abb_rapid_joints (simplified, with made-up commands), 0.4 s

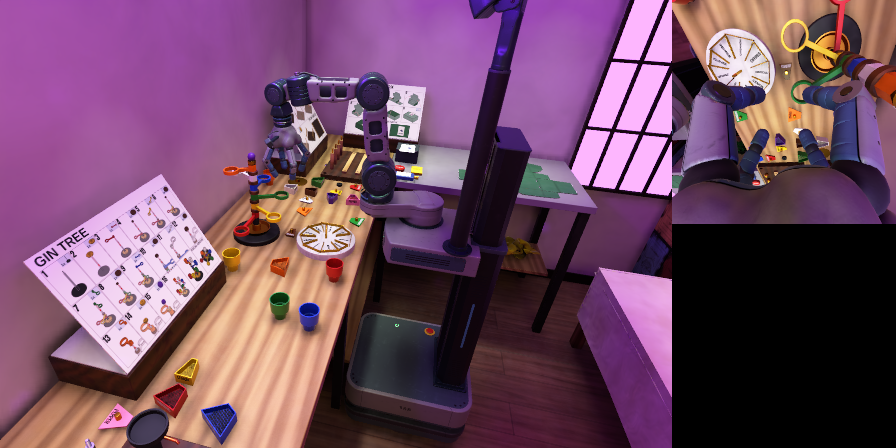R joints -17 8 1 101 19 82 44, 526 62 260, -7 -6 -100, 59 -81 0, 72, tips 0 -45 157, 46 0 157, 0 45 157, -45 0 158. Torso joints 592. Base. Camera 102 1253 802, 18 -84 -51, -97 -23 4
MoveAbsJ [-17.2,8.0,1.5,100.7,19.0,81.9,44.2], v10, fine, tool0;
g_MoveTo 71.9;
Set_thumb [0.0,-45.4,157.2];
Set_index [45.5,0.0,157.2];
Set_middle [0.0,45.5,157.4];
Set_ring [-45.5,0.0,157.5];
Set_torso [592.2];
Set_base [0.0,0.0,0.0];

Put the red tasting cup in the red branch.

MoveAbsJ [-23.5,7.7,-3.5,113.4,12.5,76.6,46.8], v200, fine, tool0;
g_MoveTo 72.2;
Set_thumb [0.0,-45.3,156.9];
Set_index [45.6,0.0,157.1];
Set_middle [0.0,46.0,157.2];
Set_ring [-45.9,0.0,156.6];
Set_base [-0.2,0.0,0.0];
